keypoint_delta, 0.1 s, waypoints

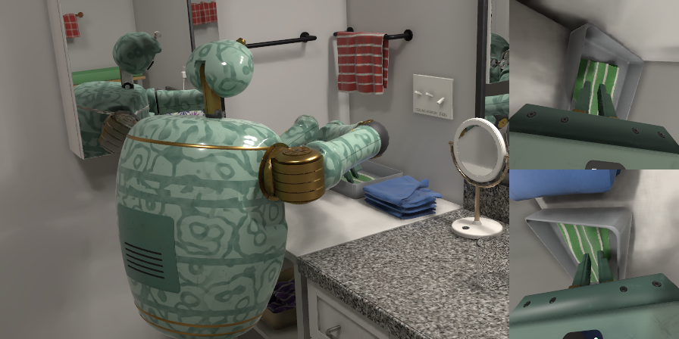R 262 598 1897, 32 78 53, -72 57 -40, 14. L 193 599 2019, 32 78 54, 72 -57 40, 14. Base. Camera 1508, -2 28 96, 100 7 0

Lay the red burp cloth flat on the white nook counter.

R497498499502497501502498501 L498496499500499501500499501
